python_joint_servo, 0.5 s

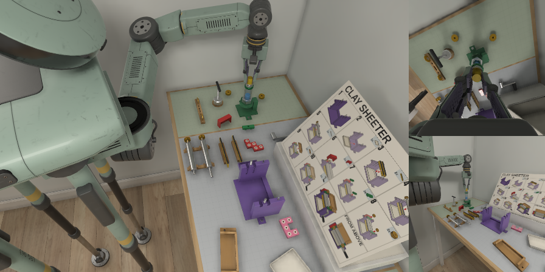R joints -68 105 78 94 74 100 96, 713 160 184, 0 0 -100, 81 -59 0, 19. Torso joints 619. Base. Camera 207 -512 877, 26 56 -79, 90 -43 -1
arm.servo_j([-1.178, 1.831, 1.364, 1.649, 1.290, 1.749, 1.682])
arm.gripper.move(0.019)
torso.move(0.619)
base.move(0.000, 0.000, 0.000)

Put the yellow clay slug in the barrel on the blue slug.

arm.servo_j([-1.182, 1.817, 1.377, 1.663, 1.303, 1.734, 1.677])
arm.gripper.move(0.017)
